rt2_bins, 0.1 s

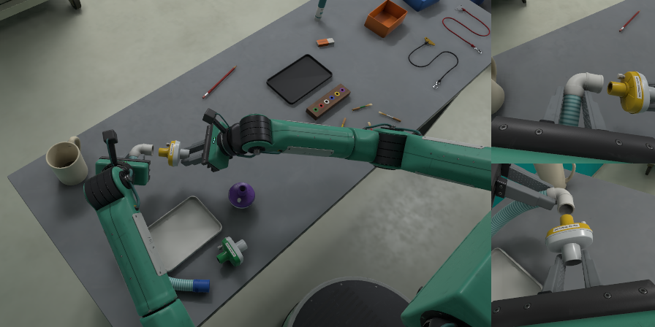R 725 177 90, 56 53 -64, 69 -73 0, 24. L 796 288 105, 52 -52 -67, -71 -71 0, 28. Camera 278 480 987, 32 -39 -86, -67 -74 8

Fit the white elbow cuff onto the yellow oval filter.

0 128 128 128 128 128 128 255 125 127 127 128 128 128 255
